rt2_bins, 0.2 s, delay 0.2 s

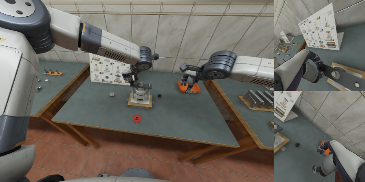R 527 -248 192, 0 0 -100, 100 -7 0, 49, tips 15 15 124, 24 79 125, 6 79 125, -10 40 66, -22 39 59. L 573 57 180, 0 0 -100, -73 -68 0, 20, tips 16 -27 124, 24 -62 125, 6 -63 126, -10 -42 56, -22 -42 51. Base. Head 3 45. Camera 132 4 541, 71 4 -70, 6 -100 0

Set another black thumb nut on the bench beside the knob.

0 128 128 128 128 128 128 125 128 128 128 128 128 128 128 128 128 128 128 128 128 128 128 128 127 128 129 129 213 239 127 135 130 129 123 129 128 124 130 128 128 128 128 128 128 128 128 128 128 128
